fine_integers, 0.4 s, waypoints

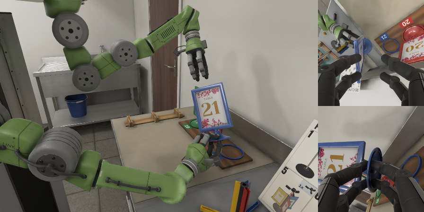R 598 169 146, 47 87 13, 45 -11 -89, 0, tips 19 -9 145, 18 4 145, -18 6 145, -18 -7 145. L 534 333 333, 26 -45 -86, 23 89 -40, 33, tips 19 25 147, 18 -25 147, -18 -25 146, -18 25 146. Base. Camera 540 -463 541, -20 90 -40, 98 21 -2
59759,16859,14616,-14909,215,-7847,0,1852,-901,14474,1842,364,14453,-1842,568,14485,-1842,-713,14538,53391,33327,33339,2433,27508,-6307,3331,1874,2468,14687,1842,-2463,14672,-1842,-2499,14644,-1842,2507,14649,0,0,0

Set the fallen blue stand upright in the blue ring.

59771,16869,14619,-14913,211,-7840,0,1848,1268,13194,1942,-2240,12832,-1742,-2432,12685,-1742,2387,12638,54704,29711,34141,1999,27398,-6664,3316,1876,2476,14686,1842,-2444,14693,-1842,-2511,14640,-1842,2459,14643,8,0,-1
